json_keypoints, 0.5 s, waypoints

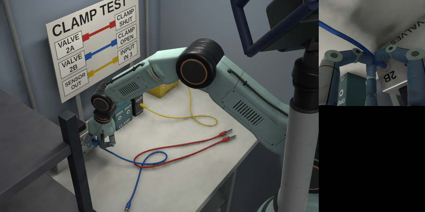R 617 201 47, 26 3 -96, 88 39 25, 5, tips 0 -7 130, 13 6 132, -9 4 129. Base. Camera -191 727 954, 55 -57 -62, -72 -70 0
{"arm": {"points": [585.4, 198.3, 162.4, 606.1, 196.6, 43.6, 627.9, 206.3, 49.8], "thumb": [0.0, -6.5, 130.4], "index": [13.4, 5.9, 131.6], "middle": [-8.9, 4.0, 129.5]}, "base": [0.0, 0.0, 0.000]}

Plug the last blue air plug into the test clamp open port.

{"arm": {"points": [577.8, 198.1, 167.2, 588.5, 191.9, 45.6, 630.2, 210.3, 57.4], "thumb": [0.0, -21.5, 132.4], "index": [18.0, 11.0, 132.5], "middle": [-18.5, 10.2, 132.9]}}
